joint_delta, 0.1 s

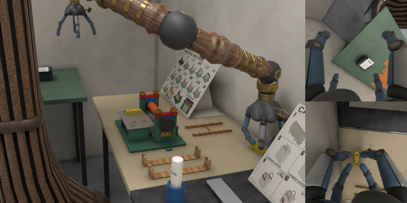R joints 48 69 -102 58 77 -64 -125, 793 -461 48, 8 1 -100, -76 64 -5, 43, tips 0 -32 179, 31 0 179, 0 31 178, -31 0 178. L joints 14 93 101 130 -86 -80 -54, 204 660 320, 0 0 -100, 0 -100 0, 195, tips 0 110 179, 110 0 179, 0 -110 179, -110 0 179. Torso joints 484. Base. Camera 51 -1338 605, 30 89 -35, 95 -31 2

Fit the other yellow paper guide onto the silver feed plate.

R488485503472496510491494t500504500i497500500m500497500r503500500 B500500500
